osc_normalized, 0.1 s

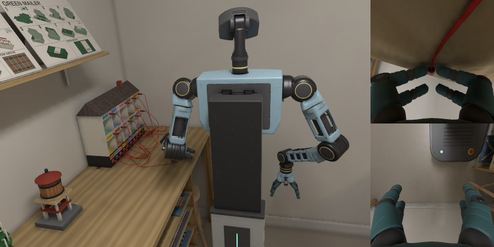R 265 -200 728, 0 0 -100, 0 100 0, 112, tips 19 -66 131, 19 66 131, -19 66 131, -19 -66 131. L 404 348 851, 63 -34 -70, 47 88 0, 12, tips 19 14 109, 19 -15 109, -19 -14 109, -19 14 109. Base. Camera -1128 -127 1681, 89 28 -36, 27 -96 -8

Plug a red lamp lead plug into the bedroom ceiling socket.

[0.000, 0.000, 0.000, 0.000, 0.000, 0.000, -1.00, 0.000, 0.000, 0.000, 0.000, 0.000, 0.000, 0.000, 0.000, 0.000, 0.000, 0.000, 0.000, 0.000, 0.000, 0.000, 0.000, 0.000, 0.000, 0.91, 0.000, -0.020, -0.001, 0.000, 0.018, -0.001, 0.000, 0.017, 0.000, 0.000, -0.017, 0.000, 0.000, 0.000, 0.000]
